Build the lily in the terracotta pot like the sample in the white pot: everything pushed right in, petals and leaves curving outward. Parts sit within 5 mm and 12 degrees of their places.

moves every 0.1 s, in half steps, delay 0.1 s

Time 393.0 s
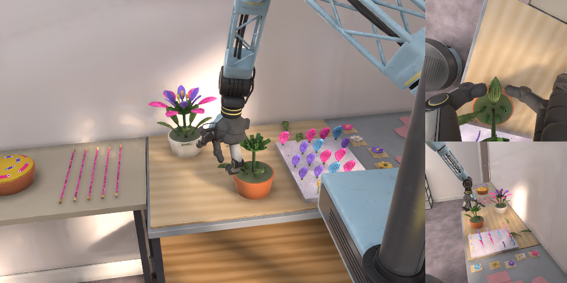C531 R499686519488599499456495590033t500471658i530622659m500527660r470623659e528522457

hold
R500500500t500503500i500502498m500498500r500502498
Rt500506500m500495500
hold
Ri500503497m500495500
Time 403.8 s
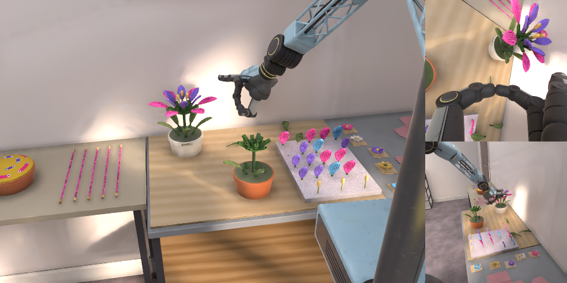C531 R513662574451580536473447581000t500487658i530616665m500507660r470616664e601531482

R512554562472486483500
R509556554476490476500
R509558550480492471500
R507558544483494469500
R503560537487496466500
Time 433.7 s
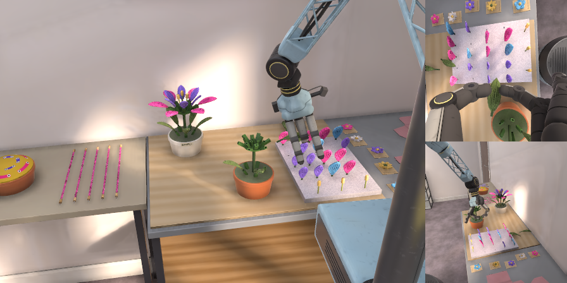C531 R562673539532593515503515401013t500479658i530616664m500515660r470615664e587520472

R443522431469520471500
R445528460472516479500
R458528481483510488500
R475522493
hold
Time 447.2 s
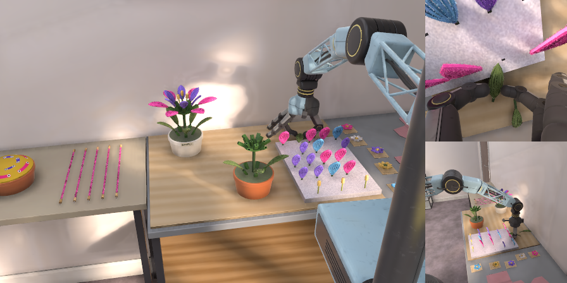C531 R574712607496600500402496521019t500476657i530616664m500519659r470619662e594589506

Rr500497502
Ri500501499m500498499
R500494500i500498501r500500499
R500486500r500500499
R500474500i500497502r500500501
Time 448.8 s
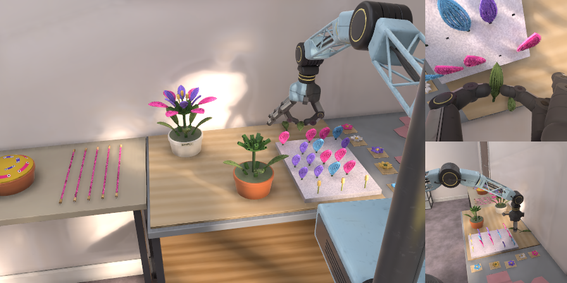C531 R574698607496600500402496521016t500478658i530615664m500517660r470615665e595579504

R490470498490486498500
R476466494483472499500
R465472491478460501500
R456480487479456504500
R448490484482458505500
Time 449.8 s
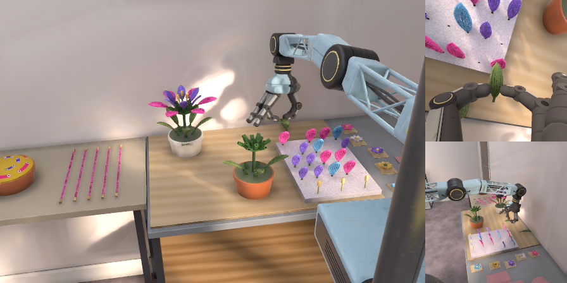C531 R552691600497597475410487459016t500478658i530615664m500517660r470615665e581606506

R424512473505454518500
R428516475510454517500
R427518472514454517500
R431522474521454516500
R436530476528452517500
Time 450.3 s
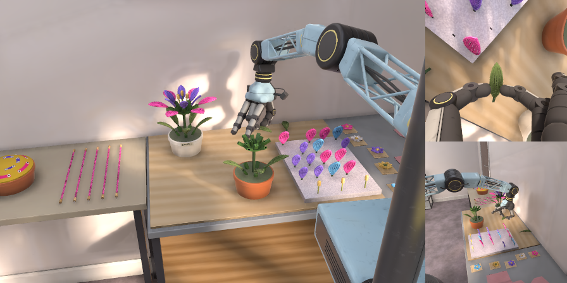C531 R532695593493598481438481424016t500478658i530615664m500517660r470615665e577593504

R446540478528458517500
R462548483525468513500
R478548490518480508500
R491540496
R498532499
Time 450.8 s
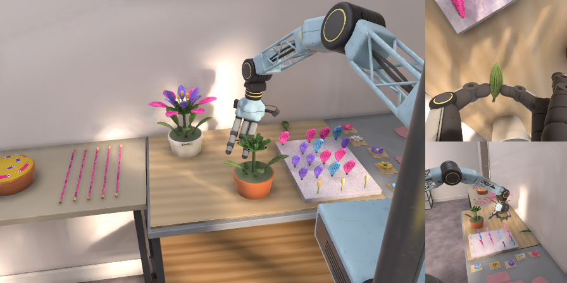C531 R521705589487599497465493407015t500478658i530615664m500517660r470615665e578580502

R500528500
R502524501
R503520499
R502514501
R500510500
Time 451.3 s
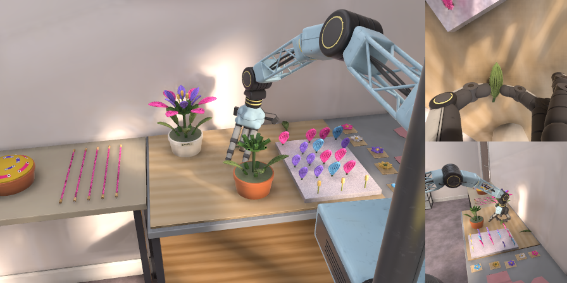C531 R521712589486599498465494406015t500478658i530615664m500517660r470615665e578585503

R500506500
hold
hold
R500500500r500504497
Rt500501500m500499500r500501499
Rt500499500m500501500r500501500
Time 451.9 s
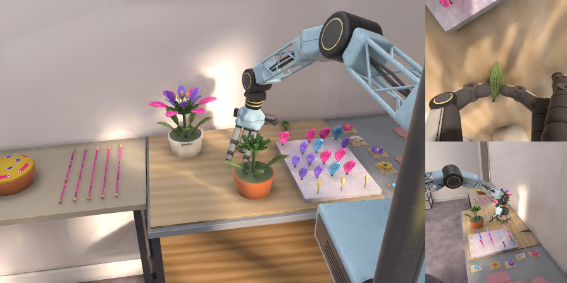C531 R521714589486599498465494406015t500478658i530615664m500517660r470616665e578586503

Rr500499501
Rt500498500m500502500r500499501
Rt500498500m500502500
Rt500496500m500504500
Rt500493500i500503497m500508500r500503497
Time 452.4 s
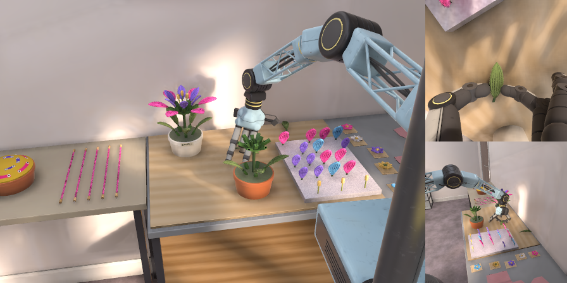C531 R521714589486599498465494406019t500476658i530615664m500519660r470615665e578586503

Rt500495500i500506495r500506495
Ri500507494
Ri500506495r500505496
Ri500504497r500505496
Ri500503498r500505496
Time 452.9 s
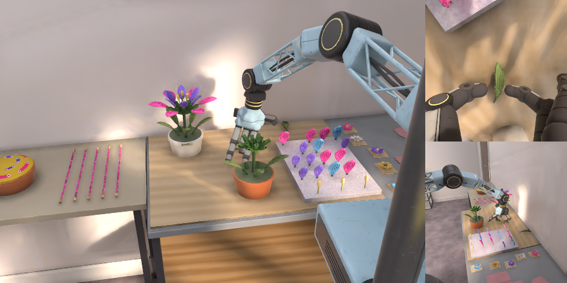C531 R521714589486599498465494406032t500471658i530622659m500526660r470618663e578586503

Rr500505496
Rr500504496
Rr500503497
hold
hold
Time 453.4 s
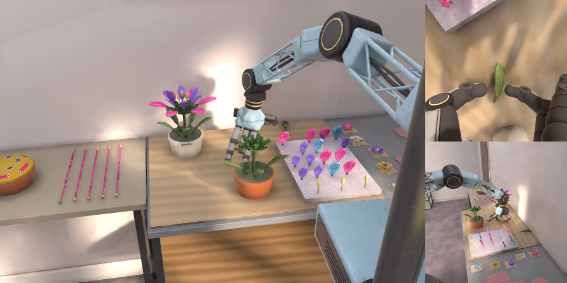C531 R521714589486599498465494406032t500471658i530625657m500526660r470624658e578586503

R500492500
R500480500
R501464498501500494500
R503456499501502487500
R505454498502502481500
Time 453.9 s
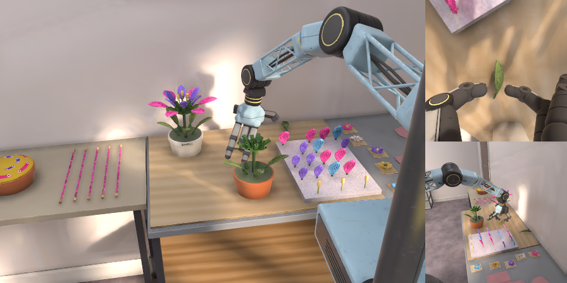C531 R521710589488599499465494407032t500471658i530625657m500526660r470624657e577583503

R509462495503502479500
R511478496502502486500
R508496497
hold
hold
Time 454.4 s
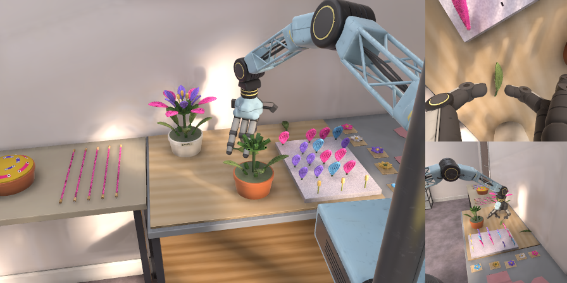C531 R523703588500600500463500407032t500471658i530625657m500526660r470624657e571577500

hold
hold
hold
Rt500504500m500496500
Rt500505500m500495500
Rt500505500m500495500
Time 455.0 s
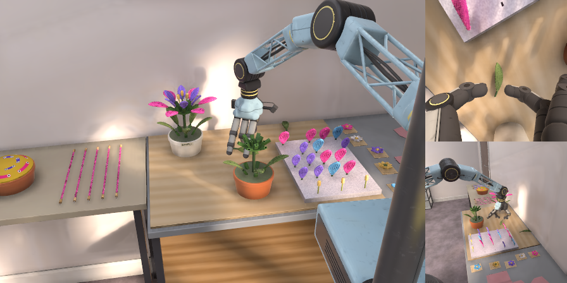C531 R523703588500600500463500407029t500472658i530625657m500525660r470624657e571577500

Rt500504500m500495500
Rt500503500m500495500
Rt500503500m500495500
Rt500503500m500495500
Rt500504500m500495500
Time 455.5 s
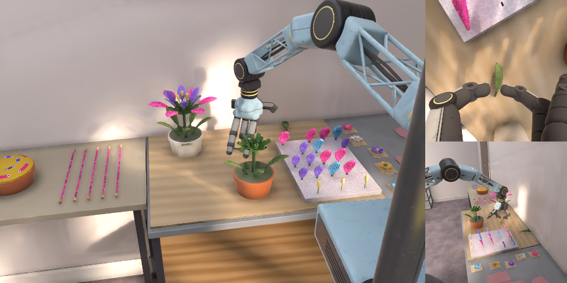C531 R523703588500600500463500407017t500477658i530625657m500518660r470624657e571577500

Rt500504500m500495500
Rt500504499m500495500
Rt500505499m500495500
Rm500495500
Rt500504500m500495500
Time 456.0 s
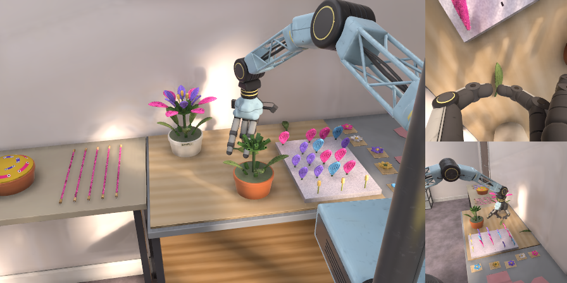C531 R523703588500600500463500407005t500483658i530625657m500511660r470624657e571577500

Rt500504500
Rt500504500
Rt500505500
Rt500505500
Rt500501499i500499500m500497498r500499501
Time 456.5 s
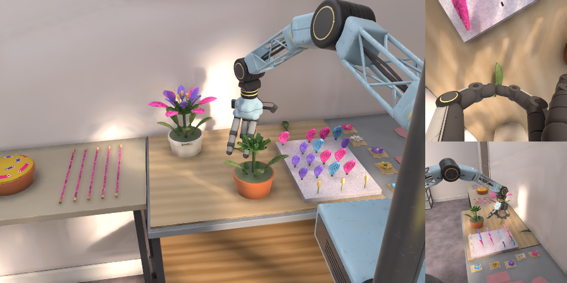C531 R523703588500600500463500407000t500487658i530625657m500508661r470624657e571577500

Ri500497502r500496504
R499508497t500500498i500497503r500494505
R497522492500502500500t500501499i500495505
R495530487i500494505r500498502
R495528487i500496503r500497502
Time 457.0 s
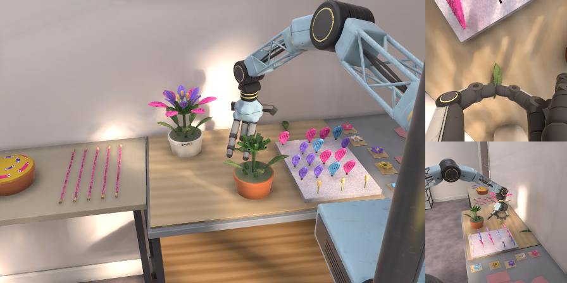C531 R523706587500600500462500407000t500487658i530621661m500507660r470618662e571578500

R497522492i500499500r500497502
R499518497i500499501r500498501
R502512501i500498501r500499501
R503506503
R503502508
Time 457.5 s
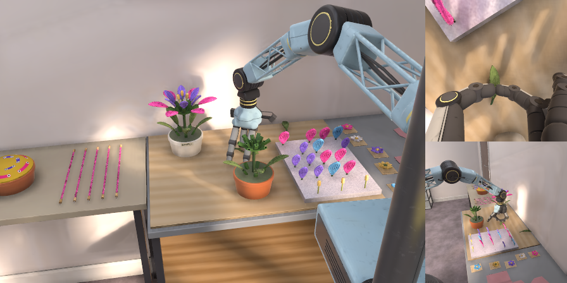C531 R522711586500600500462500407000t500487658i530616664m500507660r470617664e570580500

R503504508
R503504508
R504504506
R502504505
R501504503
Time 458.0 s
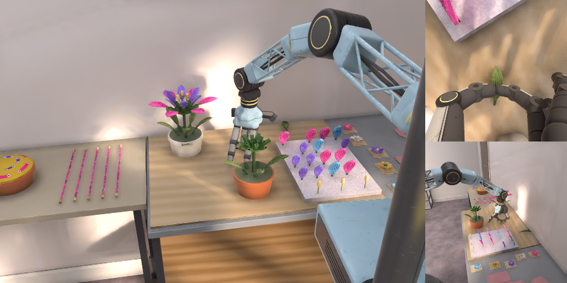C531 R523712588500600500462500407000t500487658i530615664m500507660r470616664e570583501

hold
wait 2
R500498500
R500496500
R500494500
R501490498
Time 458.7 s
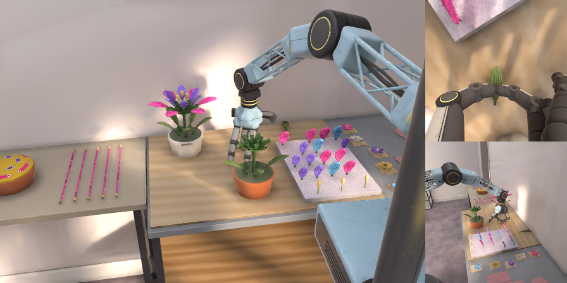C531 R523712588500600500462500407000t500487658i530615664m500507660r470616664e570583501

R501486498
R500476500
R499468502
R501466503
R502474501
